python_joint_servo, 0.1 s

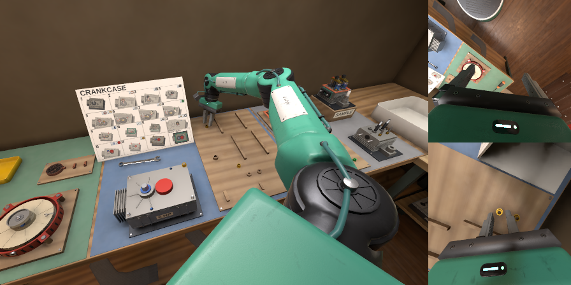R joints 88 57 -112 46 -59 76 -109, 646 -625 27, -1 24 -97, 100 3 0, 28. L joints 151 55 -124 108 126 -99 46, 465 315 429, 0 0 -100, 0 100 0, 110. Torso joints 630. Base. Head -49 42. Camera 110 -64 597, 49 -55 -68, -75 -66 0
right.servo_j([1.528, 0.988, -1.962, 0.796, -1.035, 1.323, -1.907])
right.gripper.move(0.028)
left.servo_j([2.643, 0.956, -2.159, 1.891, 2.204, -1.726, 0.806])
left.gripper.move(0.110)
torso.move(0.630)
base.move(0.000, 0.000, 0.000)
head.move(-0.849, 0.739)

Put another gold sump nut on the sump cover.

right.servo_j([1.512, 0.985, -1.959, 0.804, -1.034, 1.306, -1.906])
head.move(-0.847, 0.739)
